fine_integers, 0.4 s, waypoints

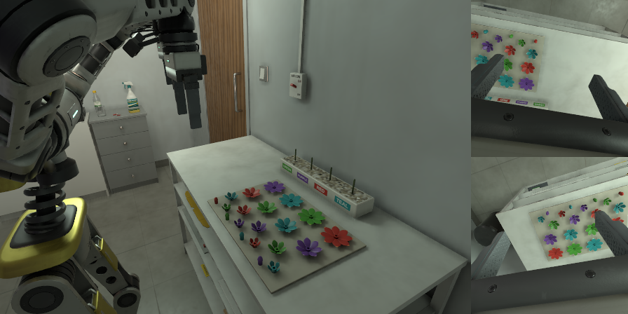R 348 -204 450, 0 0 -100, 0 100 0, 110. L 380 137 473, 0 0 -100, 0 100 0, 110. Base. Camera 245 -719 583, 33 85 -41, 92 -39 -5
34845,-20358,45047,-3,31413,20,11000,37992,13696,47254,-19,31412,-7,11000,0,0,0

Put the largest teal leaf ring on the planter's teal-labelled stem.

34862,-20362,45000,-3,31412,15,11000,38006,13689,47206,-18,31411,-7,11000,593,0,-433
